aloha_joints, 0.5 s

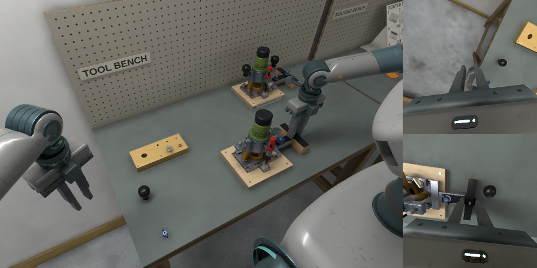R joints 108 64 -118 125 -90 75 61, 475 -345 55, 0 0 -100, -2 -100 0, 33. L joints 102 71 -91 119 98 -97 -102, 487 405 170, 0 0 -100, 49 -87 0, 26. Torso joints 684. Base. Camera 38 309 761, 61 -34 -71, -49 -87 0
[1.777, 1.235, -1.586, 2.071, 1.718, -1.695, -1.783, 0.20, 1.881, 1.110, -2.068, 2.184, -1.579, 1.313, 1.057, 0.26, 0.684, 0.000, 0.000, 0.000]

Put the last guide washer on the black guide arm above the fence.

[1.777, 1.235, -1.586, 2.071, 1.718, -1.695, -1.783, 0.20, 2.018, 1.116, -2.004, 2.181, -1.422, 1.441, 1.028, 0.26, 0.684, 0.000, 0.000, 0.000]
